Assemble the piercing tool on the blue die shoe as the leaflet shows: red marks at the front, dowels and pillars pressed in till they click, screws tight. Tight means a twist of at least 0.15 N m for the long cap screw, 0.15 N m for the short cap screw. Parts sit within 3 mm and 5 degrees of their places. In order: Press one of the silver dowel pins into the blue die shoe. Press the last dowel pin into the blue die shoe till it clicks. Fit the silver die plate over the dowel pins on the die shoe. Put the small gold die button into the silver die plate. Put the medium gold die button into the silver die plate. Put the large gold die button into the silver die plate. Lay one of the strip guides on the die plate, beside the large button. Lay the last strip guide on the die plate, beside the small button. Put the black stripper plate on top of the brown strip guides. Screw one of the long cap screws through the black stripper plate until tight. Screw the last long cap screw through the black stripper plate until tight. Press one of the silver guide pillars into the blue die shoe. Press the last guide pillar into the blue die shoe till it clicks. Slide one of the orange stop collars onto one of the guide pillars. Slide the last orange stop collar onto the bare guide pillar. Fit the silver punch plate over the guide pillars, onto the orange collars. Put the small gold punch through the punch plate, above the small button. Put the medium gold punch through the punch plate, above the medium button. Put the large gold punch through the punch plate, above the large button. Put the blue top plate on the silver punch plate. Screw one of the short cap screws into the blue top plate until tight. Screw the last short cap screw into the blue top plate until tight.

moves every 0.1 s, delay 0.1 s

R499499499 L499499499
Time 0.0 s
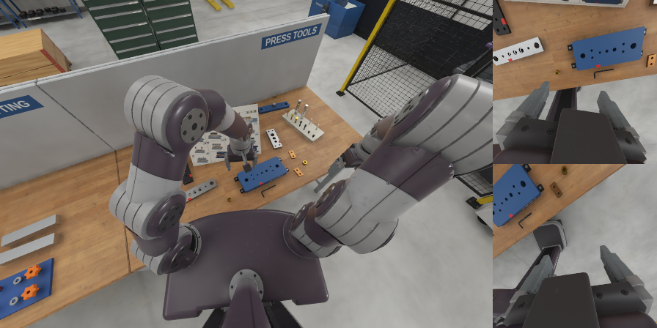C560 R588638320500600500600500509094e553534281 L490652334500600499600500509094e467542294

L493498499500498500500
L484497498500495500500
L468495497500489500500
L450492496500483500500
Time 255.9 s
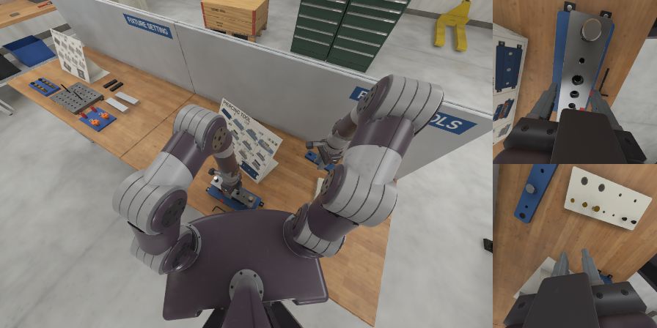C560 R580665341499600499514499401028e561550306 L478689322499600500449500414066e471564306

R540549498501495498500 L462470503500485500500
R537546499501495498500 L450465504500481500500
R529536499500496498500 L445463505500479500500
R521525499500497499500 L444462504500479501500
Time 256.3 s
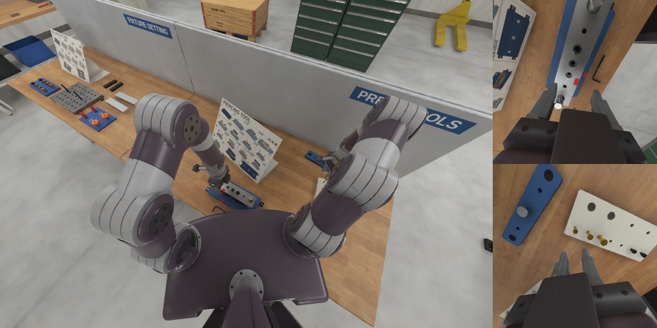C560 R597687341499600499522500402028e577568314 L464676323500600500467500406066e458552301

R512513499 L444462504499479501500
R505505499 L444462504499478501500
L444462505499478501500
R500499499501500499500 L445463505499479502500
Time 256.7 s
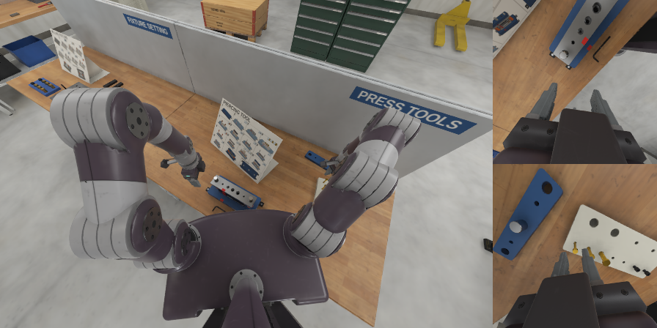C560 R603694341499600499524499403028e582575316 L441660326501600500498500400066e443542291

L447464504500480502500
L453467504500482501500
L462474503499485501500
L473482501499490501500
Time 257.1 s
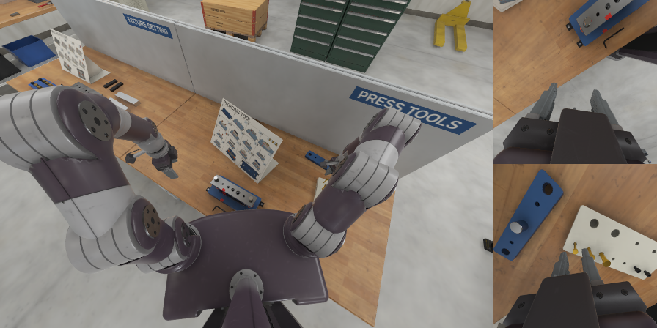C560 R603694341500600500524500403028e582575316 L418643329501600501529500404066e435537282

L484490501500494501500
L493496500
hold
hold
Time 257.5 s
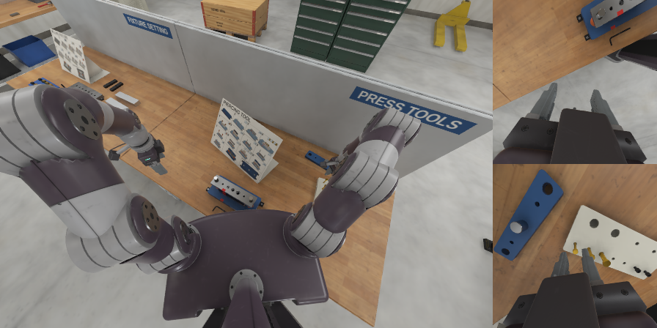C560 R603694341500600500524500403028e582575315 L413640329501600500537500407066e434536282

hold
hold
hold
R498498500
hold
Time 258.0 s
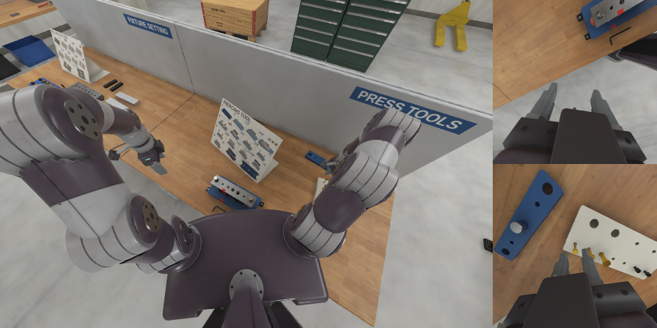C560 R603694341500600500524500403028e582575316 L413640329500600500537500407066e434536282

hold
hold
R499507498
R499514497 L499500499
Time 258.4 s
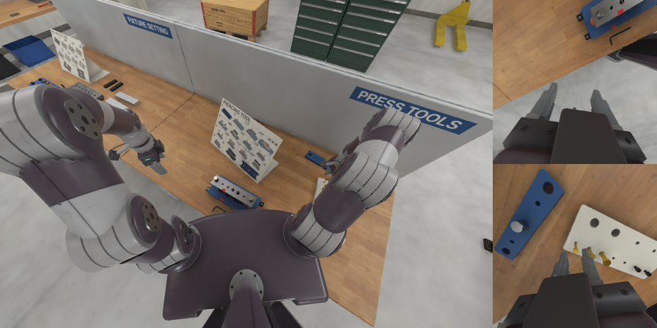C560 R603694341500600500524500403028e582575316 L413640329500600500537500407066e434536282

R499515497 L499500499
R500512499
R500507499
hold
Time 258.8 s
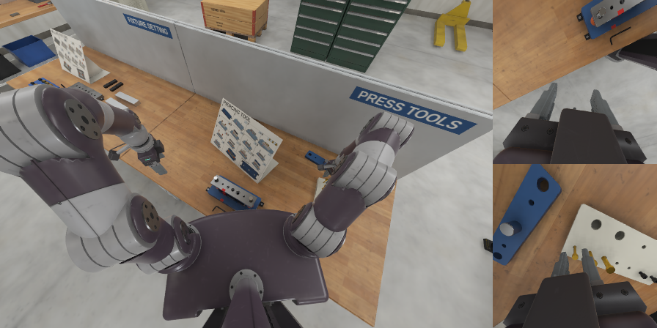C560 R603701341500600500524500403028e583580317 L413640329500600500537500407066e434536282

hold
R499498499500500500472
R499499499
hold
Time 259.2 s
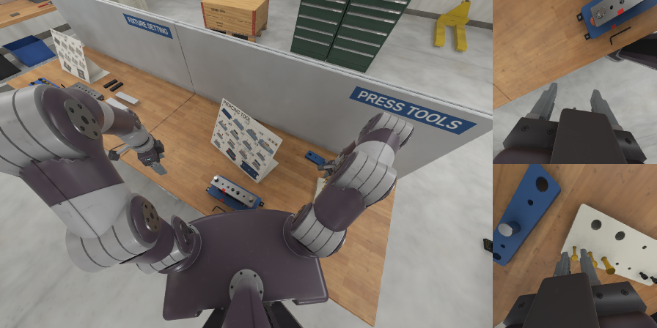C560 R603701341500600500524500403011e584580317 L413640329500600500537500407066e434536282

hold
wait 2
R500493499
R499487499
R498483499
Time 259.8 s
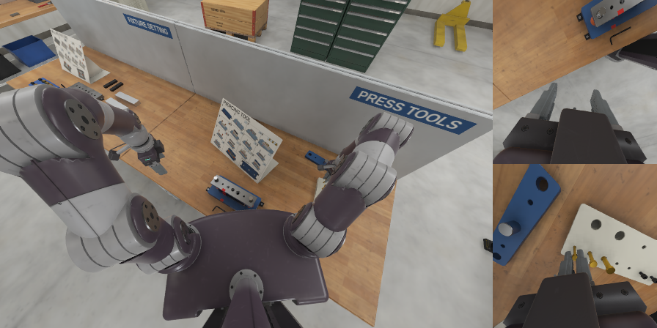C560 R603700341500600500524500403011e583580317 L413640329500600500537500407066e434536282

R495482499
R481481498
R464480497500499500500
R448476496
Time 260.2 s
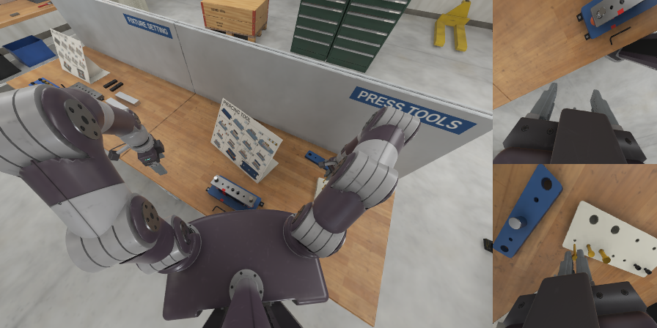C560 R599693341500600500524500403011e580573316 L413640329500600500537500407066e434536282

R439472495
R435470494500499501500 L498499498500500500500
R435470494 L499499498
R435474493499498502500
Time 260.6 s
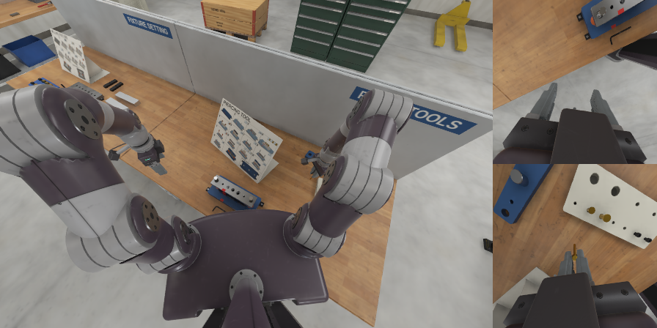C560 R576682339502600500525500403011e563560314 L413640329500600500537500407066e434536282

R433479493
R432486492
R430491490500499502500
R430495489
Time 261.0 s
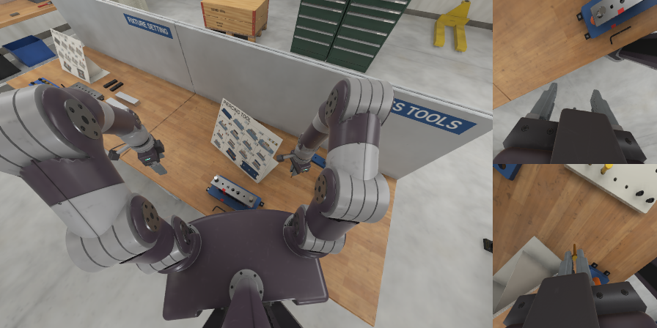C560 R548673337502600500527499404011e544551310 L413640329500600500537500407066e435536282

R430498488500499502500
R430499488499498502500
R430499488
R430499488
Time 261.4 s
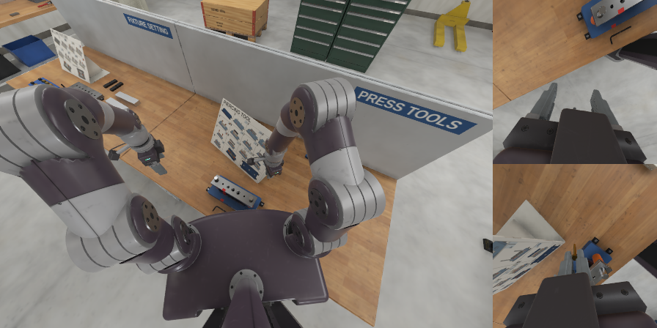C560 R519672333502600500529499404011e527550306 L413640329500600500537500407066e435536282

R430500488500499502500
R433500489500498503500
R437500490
R450499491
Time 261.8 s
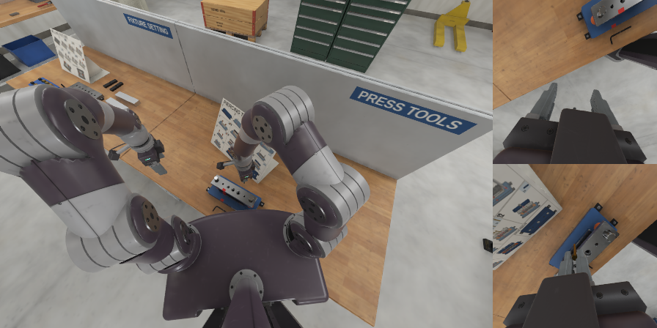C560 R486672328501600500531500405011e507554302 L413640329500600500537500407066e435536282

R464499493
R480499496
R492500498
hold
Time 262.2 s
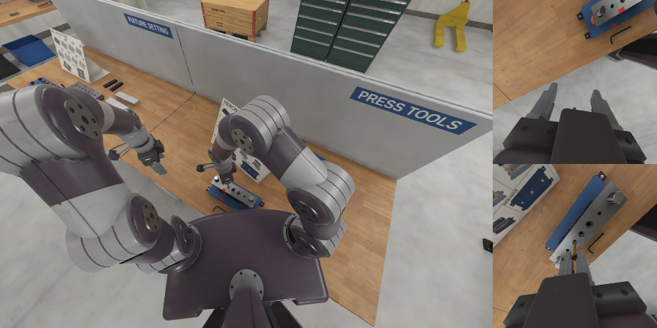C560 R473672326500600500531500405011e502555300 L413640329500600500537500407066e435536282

R500499500500499500500
R501499500
hold
hold
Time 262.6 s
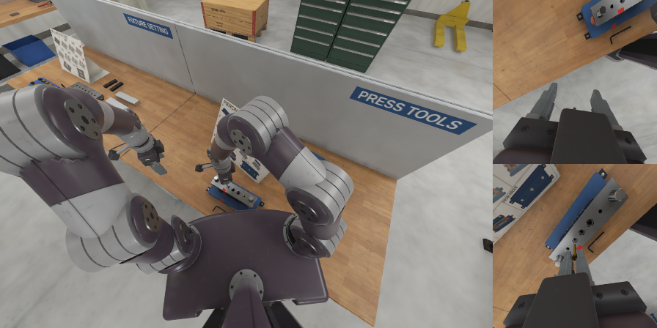C560 R472672326500600499532499405011e501556301 L413640329500600500537500407066e435536282

hold
R502499498
R503500498
hold
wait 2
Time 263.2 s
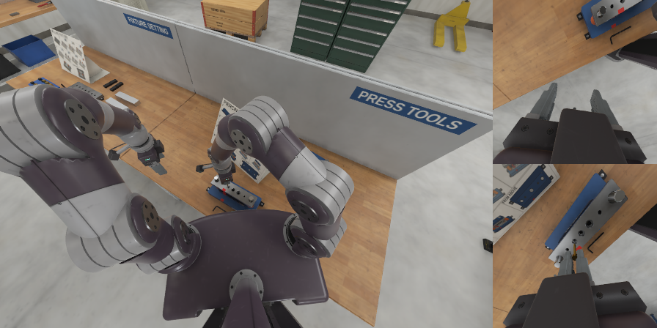C560 R473672326500600499532500405011e501556301 L413640329500600500537500407066e435536282

R502504499
R502510499501500500500
R502512499
R501511499
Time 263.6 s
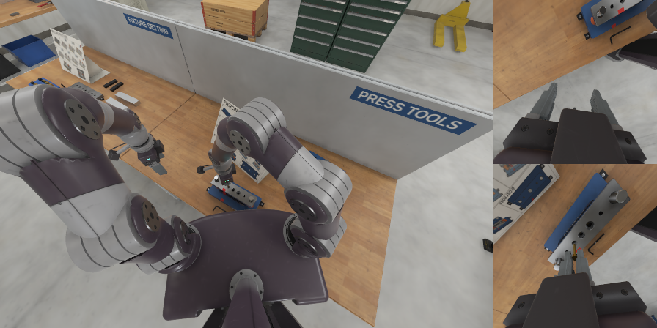C560 R473675325500600500532500405011e501557301 L413640329500600500537500407066e435536282

R501515499
R501520499
R501522499
R501521499
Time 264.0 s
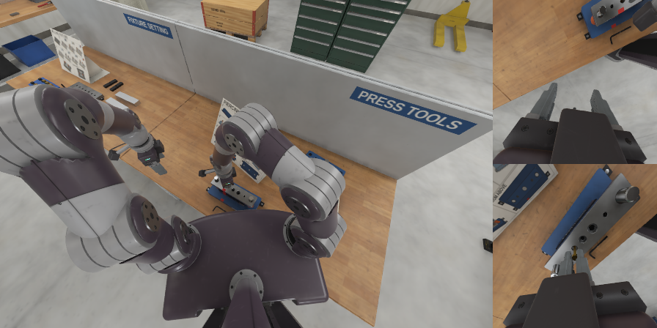C560 R473683325500600500532500405011e498562304 L413640329500600500537500407066e435536282

R501516499
R501510499
R502504499
hold
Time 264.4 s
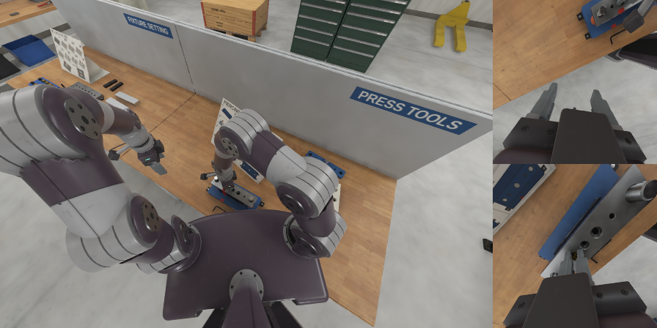C560 R473689325500600500532500405011e495567306 L413640329500600500537500407066e435536282

hold
R501499499
R501499499500500500510
hold
hold
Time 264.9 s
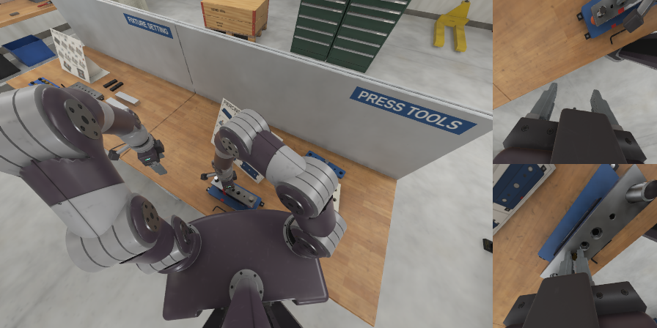C560 R473689325500600500532500405021e495568306 L413640329500600500537500407066e435536282

hold
R501498499500500500511
R503492499
R507487499500501500500
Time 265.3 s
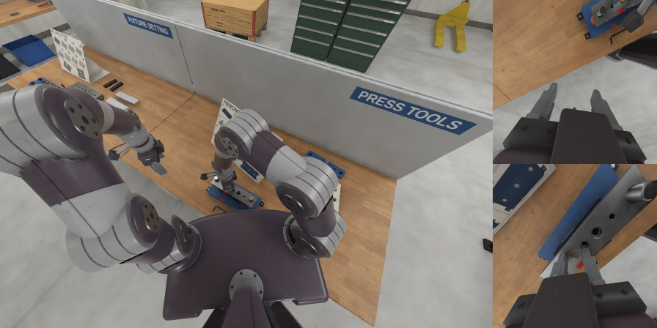C560 R474689325500600500532500405032e495568306 L413640329500600500537500407066e435536282

R521487500500503500500
R537489501500505500500
R553490502500507500500
R563490502500508500500
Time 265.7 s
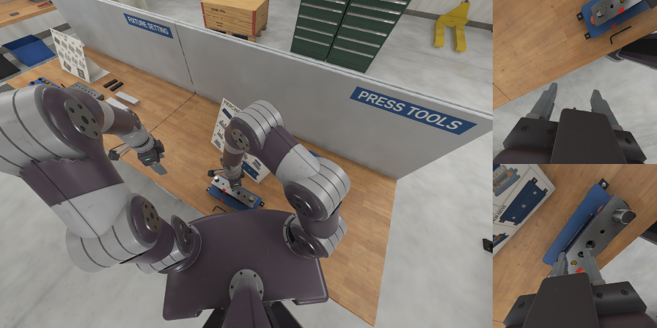C560 R485683326500600500527500404032e502562306 L413640329500600500537500407066e435536282

R567490502500509499500
R568492502500509499500
R568494502500509499500
R568496502500509499500
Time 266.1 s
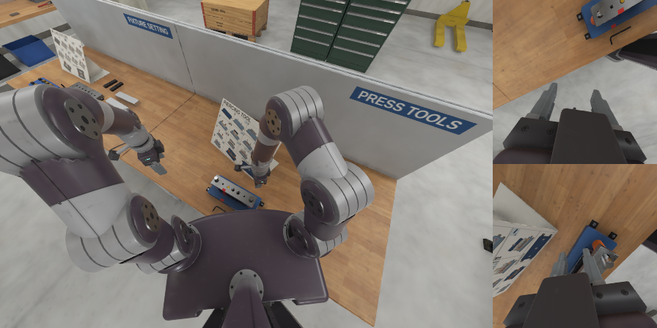C560 R512680327499600500514500401032e519556309 L413640329500600500537500407066e435536282

R568498502500509498500
R569499502500509498500
R569500502500509499500
R569502502500509499500
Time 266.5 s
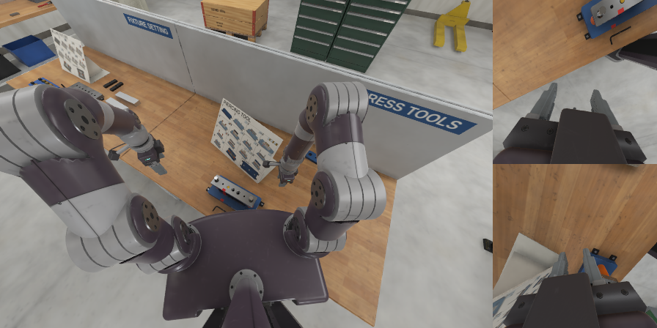C560 R544679329499600500499500400032e544554311 L413640329500600500537500407066e435536282

R569506502500509498500
R569511502500509498500
R567516502500509498500
R565519502500509498500
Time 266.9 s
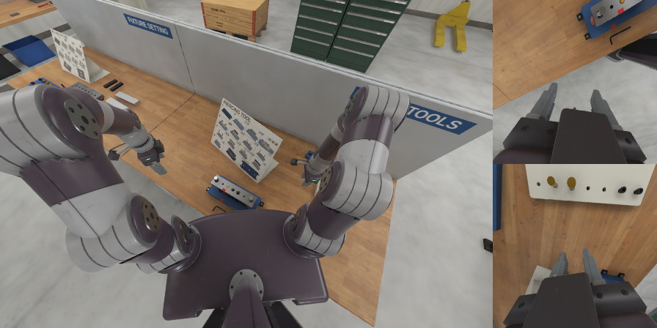C560 R569683330498600500488500401032e559557312 L413640329500600500537500407066e434536282

R562521502500509498500
R557520501500508498500
R545516501500506498500
R532511501500505498500
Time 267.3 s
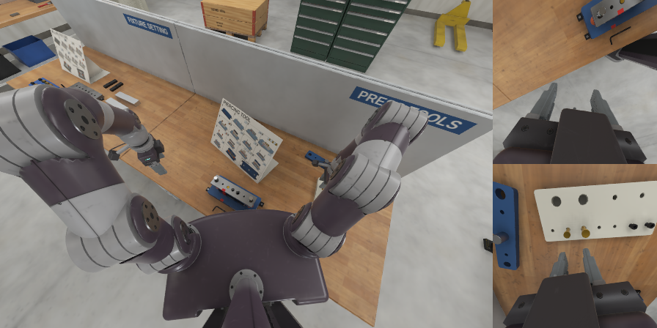C560 R593692331499600500476499403032e577567312 L413640329500600500537500407066e434536282

R517506500
R507501499
hold
hold
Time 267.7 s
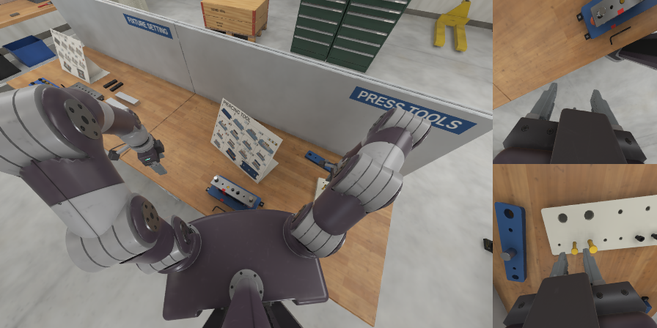C560 R600694331500600499473499404032e582572312 L413640329500600500537500407066e434536282

hold
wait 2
R499499500
R498499500
hold
